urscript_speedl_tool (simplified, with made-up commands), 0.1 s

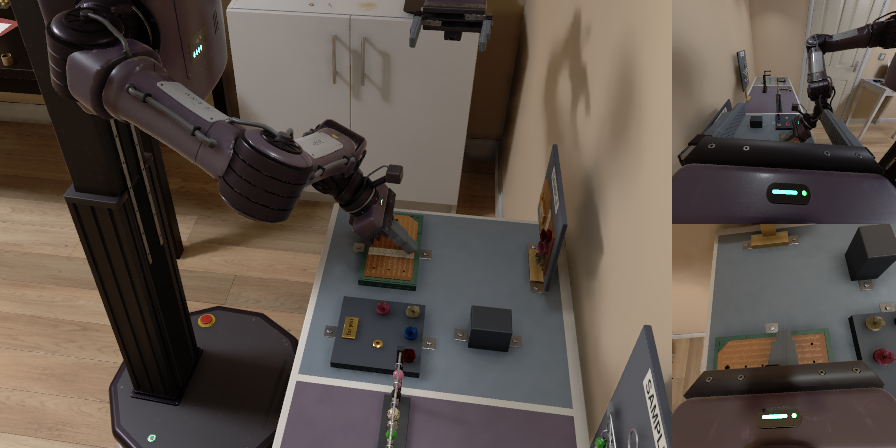R 116 853 884, 66 75 -11, -17 0 -99, 0. L 185 569 1103, -24 7 -97, -97 5 25, 110. Camera 893, -1 67 74, 100 2 0

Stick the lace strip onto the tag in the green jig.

right: speedl(in_tool([-0.020, 0.006, 0.022, 0.00, 0.00, 0.00]), a=5)
right: rq_move(255)
left: speedl(in_tool([0.000, 0.000, 0.000, 0.00, 0.00, 0.00]), a=5)
left: rq_move(0)
